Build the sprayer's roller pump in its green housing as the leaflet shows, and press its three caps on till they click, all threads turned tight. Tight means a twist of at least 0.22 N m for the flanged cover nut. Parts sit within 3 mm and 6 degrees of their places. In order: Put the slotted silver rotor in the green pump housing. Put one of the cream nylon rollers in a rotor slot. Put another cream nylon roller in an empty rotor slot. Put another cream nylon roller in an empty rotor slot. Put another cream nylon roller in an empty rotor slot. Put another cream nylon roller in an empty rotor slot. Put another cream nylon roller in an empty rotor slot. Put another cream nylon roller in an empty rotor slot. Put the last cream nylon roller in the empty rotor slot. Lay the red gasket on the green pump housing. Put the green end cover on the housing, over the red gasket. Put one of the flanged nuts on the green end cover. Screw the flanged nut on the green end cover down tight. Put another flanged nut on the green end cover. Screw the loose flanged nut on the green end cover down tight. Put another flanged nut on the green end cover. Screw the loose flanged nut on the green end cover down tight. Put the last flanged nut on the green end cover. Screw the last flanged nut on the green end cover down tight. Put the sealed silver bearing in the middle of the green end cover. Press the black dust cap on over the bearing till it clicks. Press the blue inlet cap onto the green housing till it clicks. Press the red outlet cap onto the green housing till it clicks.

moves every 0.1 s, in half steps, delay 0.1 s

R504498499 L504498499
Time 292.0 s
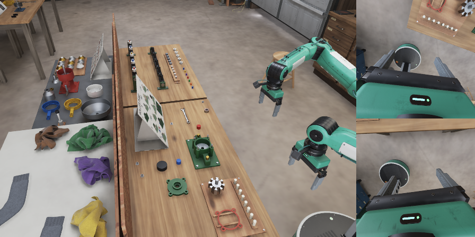C539 R617703522501600500465500594110e687647584 L615691406499600500465500594110e682636339

B501498500
B504494499
B508488498
L498500501 B511482498
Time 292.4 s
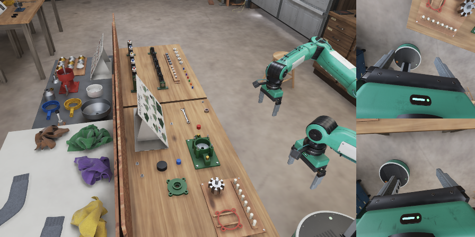C539 R616703524501600500465500594110e685647586 L613690408499600500466500594110e679636341

B515477497
B519471496
B522466495
B525461495
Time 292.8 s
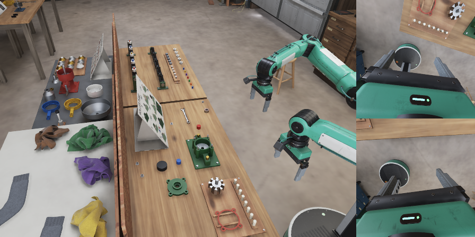C539 R604703535501600500466500594110e675647596 L600691419499600500467500594110e666637351

B528457494
B530453493
R503498500 B532449493
B534446493
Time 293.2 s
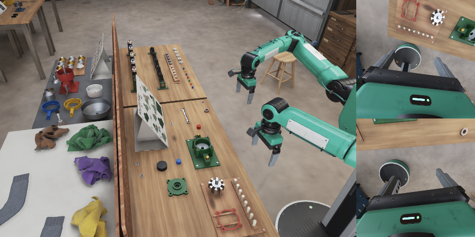C539 R587703553501600500468500595110e658647613 L580691437499600500469500595110e644637368

B536444492
B537443491
B537442492
B538441492
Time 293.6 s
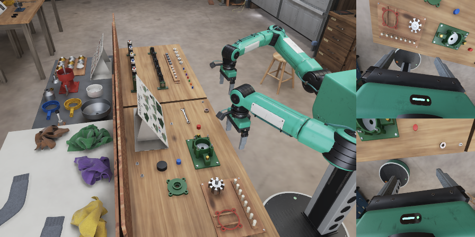C539 R563703579501600500471500596110e639647634 L553691463499600500471500596110e619637389

B538440492
B537442492
B536443492
B536444492
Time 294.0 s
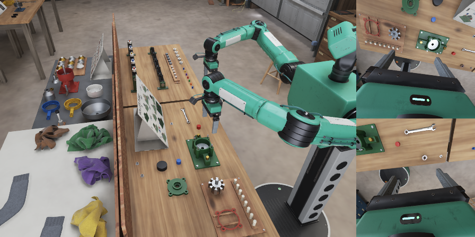C539 R544704600501600500473500596110e619647656 L532691484500600500474500596110e593636412

B534447492
B532451493
B530454494
B527458494
